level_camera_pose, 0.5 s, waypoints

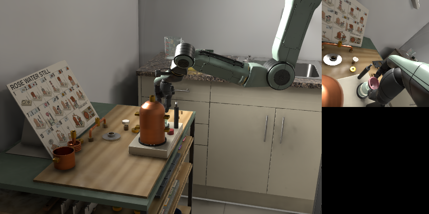R 11 512 1463, -1 100 4, -43 -4 90, 21, tips 20 28 148, 20 84 150, 8 54 76, -13 51 67. Base. Camera 1504, 0 33 94, 100 -1 0
R503628616499600504457496590021t500500500i500500500m500500500r500500500 B500500500

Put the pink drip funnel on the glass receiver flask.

R503630616499600504457496590006t500506499i501494499r500501500
